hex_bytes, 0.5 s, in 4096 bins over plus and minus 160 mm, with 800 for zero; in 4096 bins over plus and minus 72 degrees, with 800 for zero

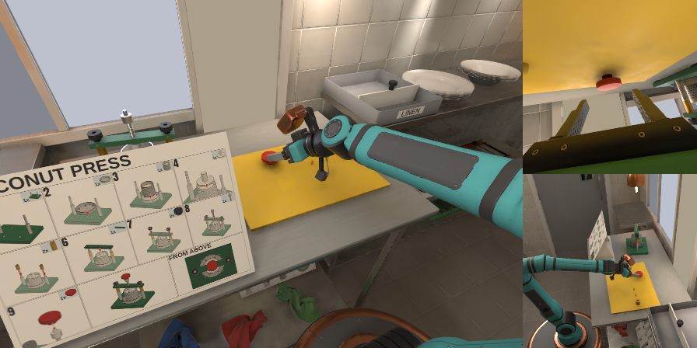R 65 460 655, -58 58 57, -70 0 -71, 78. Base. Camera 533, 1 64 77, 100 -1 0

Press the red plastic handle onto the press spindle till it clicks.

8307EE8707F67FA7FB4B1800800800
